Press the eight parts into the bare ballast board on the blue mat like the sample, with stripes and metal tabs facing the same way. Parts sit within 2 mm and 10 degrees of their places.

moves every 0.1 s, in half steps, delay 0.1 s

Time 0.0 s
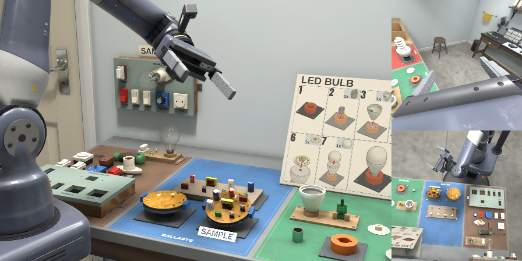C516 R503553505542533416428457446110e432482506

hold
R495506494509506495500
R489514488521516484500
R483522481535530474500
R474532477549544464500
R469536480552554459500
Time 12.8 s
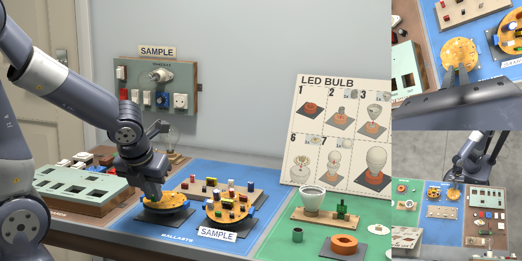C516 R474624540520587546592500461013e406518483

R499502499
R497502500
R500502500
R501502499
R501504499
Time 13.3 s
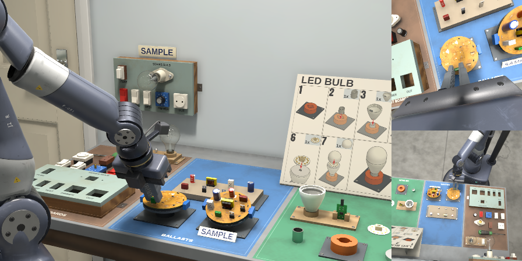C516 R474624540520587546592500461013e407518483

R500504500
hold
R500502500
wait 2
R501506501
R501512501
R503514503
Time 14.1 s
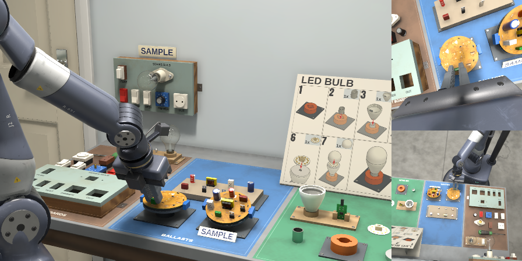C516 R474625540520587546592500461013e407518483

R503516503
hold
hold
R501510501
R500504500
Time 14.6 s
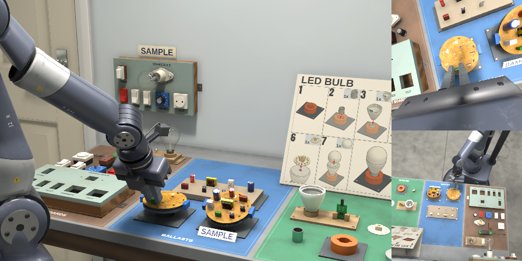C516 R474625540520586547592500461013e408518483

R501502499
R501498499
hold
hold
R501500499
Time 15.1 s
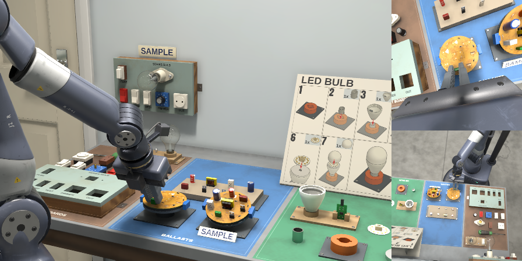C516 R474625540520587546592500461013e407518483

R501502499500500500510
R501502499500500500506
hold
R500500500
R500496500
R500480500
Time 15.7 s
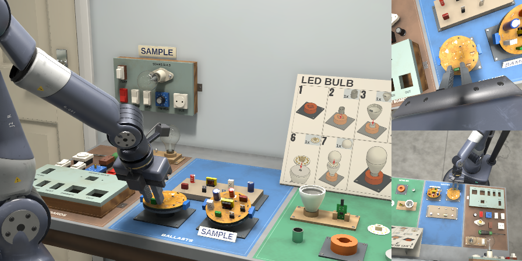C516 R474625540520587546592500461019e408518483

R501464504500498500512
R513460526501498499500
R527466554503500500500
R537480577503500500500
R542494586504500499500
